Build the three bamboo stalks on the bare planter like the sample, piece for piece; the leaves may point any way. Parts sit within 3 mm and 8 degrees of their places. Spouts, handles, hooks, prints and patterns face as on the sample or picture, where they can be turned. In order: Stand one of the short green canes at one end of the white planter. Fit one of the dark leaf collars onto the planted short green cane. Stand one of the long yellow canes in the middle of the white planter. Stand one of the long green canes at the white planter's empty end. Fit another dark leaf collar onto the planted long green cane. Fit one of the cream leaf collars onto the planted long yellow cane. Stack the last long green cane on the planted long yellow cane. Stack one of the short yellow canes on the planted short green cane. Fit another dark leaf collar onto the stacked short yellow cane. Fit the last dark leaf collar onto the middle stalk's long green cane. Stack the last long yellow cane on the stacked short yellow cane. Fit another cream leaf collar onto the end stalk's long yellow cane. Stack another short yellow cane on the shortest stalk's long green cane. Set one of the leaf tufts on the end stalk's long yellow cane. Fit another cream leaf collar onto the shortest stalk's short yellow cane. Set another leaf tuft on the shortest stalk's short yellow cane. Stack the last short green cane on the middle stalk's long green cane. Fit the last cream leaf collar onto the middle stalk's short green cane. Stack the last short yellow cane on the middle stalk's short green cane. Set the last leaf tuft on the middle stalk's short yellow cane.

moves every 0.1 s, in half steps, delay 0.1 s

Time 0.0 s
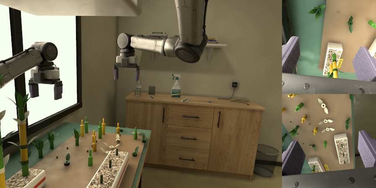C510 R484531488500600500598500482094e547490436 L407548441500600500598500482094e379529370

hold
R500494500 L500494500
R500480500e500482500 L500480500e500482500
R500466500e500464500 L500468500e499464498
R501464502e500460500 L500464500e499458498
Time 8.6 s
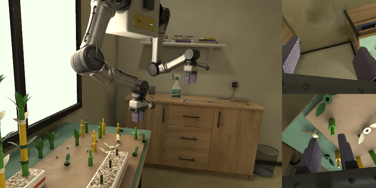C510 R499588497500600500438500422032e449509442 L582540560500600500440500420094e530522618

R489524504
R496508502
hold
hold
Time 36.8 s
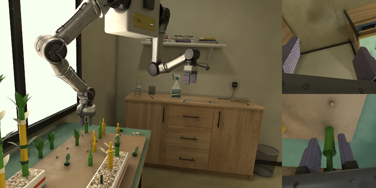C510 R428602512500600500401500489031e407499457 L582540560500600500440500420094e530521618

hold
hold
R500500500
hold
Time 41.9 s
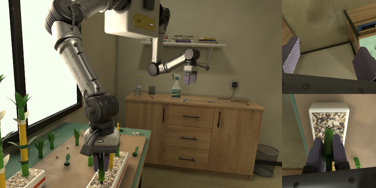C510 R475586381500600500400500497017e437476416 L582540560500600500440500420094e530522618

R498528505
hold
R499512507
hold
hold
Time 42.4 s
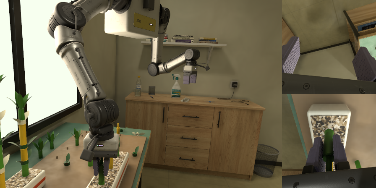C510 R475589381500600499400500497017e439479417 L582540560500600500440500420094e530522618

R499506503
R500500500500500500511
R500498500
hold
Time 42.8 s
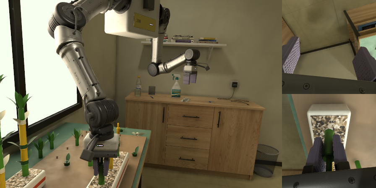C510 R475589381500600499400500497017e439479417 L582540560500600500440500420094e530522618

hold
hold
hold
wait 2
R500478500
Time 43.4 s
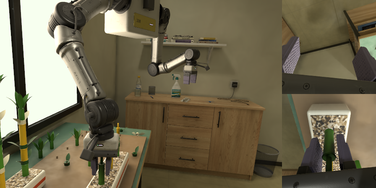C510 R475589381500600499400500497028e439479417 L582540560500600500440500420094e530522618

R500452500
R495422503
R487408514
R465420535501496502500
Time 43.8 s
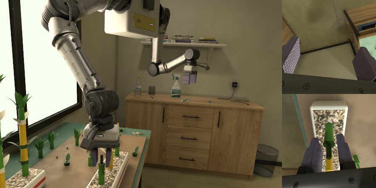C510 R475577382500600499400500497028e430467414 L582540560500600500440500420094e530522618

R446448556501494502504
R434490572502494499500
R430522577502494499500
R432544576502494499500
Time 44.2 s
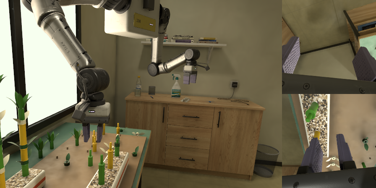C510 R463569394500600499400500493028e418457415 L582540560500600500440500420094e530522618

R433552573500494500500
R434556570500494500500e493514508
R434556570501494502500e496518509
R438554566500494500500e492528515
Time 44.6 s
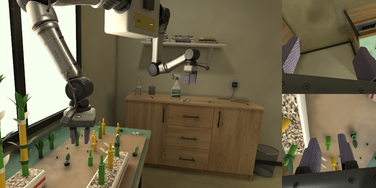C510 R450579408500600499401500489032e416459417 L582540560500600500440500420094e530522618

R438554566500494500500
R441556564
R450556555502496499500
R464550538
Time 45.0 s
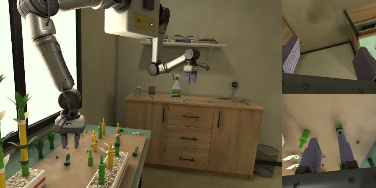C510 R436592423500600500401500485032e413468422 L582540560500600500440500420094e530522618

R477540521500498500500
R490524510
hold
hold
